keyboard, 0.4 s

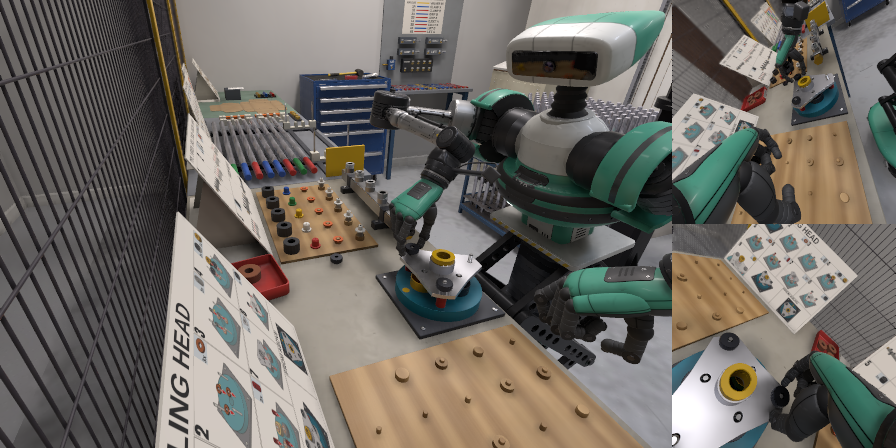R 163 396 624, 0 100 0, -83 0 -56, 22, tips 14 21 124, 15 73 125, 7 44 69, -10 41 61, -22 40 55. L 305 336 316, 1 100 0, 75 -1 -66, 24, tips 17 -20 107, 17 -74 108, 7 -43 74, -10 -40 66, -21 -39 59. Base. Camera 480, 1 48 88, 100 -1 0

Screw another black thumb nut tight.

R> d14 w8 z5 thumb 1 -4 0 index 0 5 0 middle -1 -1 2 ring 0 -1 5 little 0 0 3 L> x1
